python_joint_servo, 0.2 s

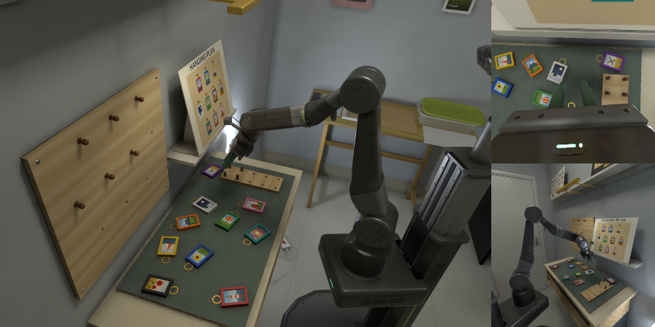R joints 32 26 88 17 39 -29, 513 -312 185, 49 -9 -87, -23 -97 -3, 29. Torso joints 419. Base. Camera 574 741 953, -10 -80 -59, -100 8 6
arm.servo_j([0.562, 0.455, 1.531, 0.290, 0.687, -0.501])
arm.gripper.move(0.029)
torso.move(0.419)
base.move(0.000, 0.000, 0.000)

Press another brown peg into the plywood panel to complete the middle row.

arm.servo_j([0.607, 0.545, 1.456, 0.186, 0.819, -0.423])
